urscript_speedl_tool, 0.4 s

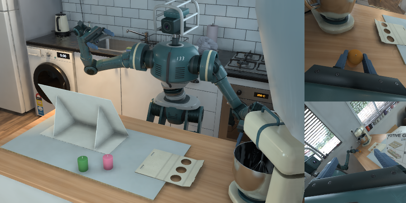R -249 426 1674, 72 11 -68, -65 43 -62, 110. L 422 802 1245, -44 59 -68, -84 1 55, 43. Base. Camera 869, 0 42 91, 100 -1 0

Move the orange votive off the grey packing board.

speedl(in_tool([0.000, 0.000, 0.000, 0.00, 0.00, 0.00]), a=5) # right
rq_move(0) # right
speedl(in_tool([-0.007, 0.002, 0.006, 0.01, 0.00, -0.02]), a=5) # left
rq_move(179) # left
set_base([0.000, 0.000, 0.000])
